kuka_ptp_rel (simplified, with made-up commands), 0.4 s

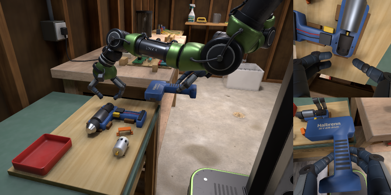R joints -54 -26 124 -2 -43 130, 349 22 892, 64 0 -77, 0 -100 0, 31, tips 0 -24 144, 12 24 146, -12 24 146. L joints -15 19 78 -16 -64 -153, 620 104 843, -7 0 -100, 98 16 -7, 45, tips 0 31 129, 12 -30 130, -12 -31 130. Torso joints 668. Base. Camera 315 736 1183, 21 -88 -44, -97 -24 2

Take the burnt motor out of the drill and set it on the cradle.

R: GRIP(15.9)
L: PTP_REL {A1 0.11, A2 0.21, A3 -4.96, A4 -0.65, A5 4.45, A6 1.37}
L: GRIP(39.6)
L: SET_thumb({thumb_x 0.0, thumb_y -3.7, thumb_z -0.7})
L: SET_index({index_x 0.0, index_y 2.2, index_z 0.0})
L: SET_middle({middle_x 0.0, middle_y 2.6, middle_z 0.1})
